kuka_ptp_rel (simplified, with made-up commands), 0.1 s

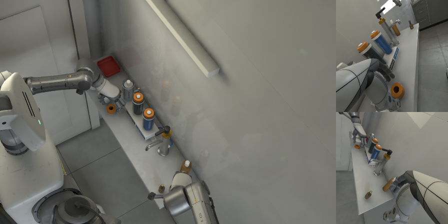R joints 69 76 -93 125 -133 33 -134, 464 -208 183, 0 0 -100, 76 65 0, 60, tips 12 13 134, 26 88 135, 7 89 135, -11 43 71. L joints -5 39 -14 117 52 -64 -26, 462 309 41, 0 0 -100, -65 76 0, 58, tips 13 -13 134, 26 -88 135, 7 -87 135, -11 -43 71. Torso joints 877. Base. Camera 81 -546 1600, 33 39 -86, 85 -53 8

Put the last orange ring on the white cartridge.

R: GRIP(59.9)
L: PTP_REL {A1 -0.02, A2 -0.23, A3 -0.27, A4 -0.71, A5 -0.10, A6 0.53, A7 -0.48}
L: GRIP(48.3)
L: SET_thumb({thumb_x 0.2, thumb_y -1.0, thumb_z 0.0})
L: SET_index({index_x 0.0, index_y 1.1, index_z 0.0})
L: SET_middle({middle_x 0.0, middle_y 1.1, middle_z 0.0})
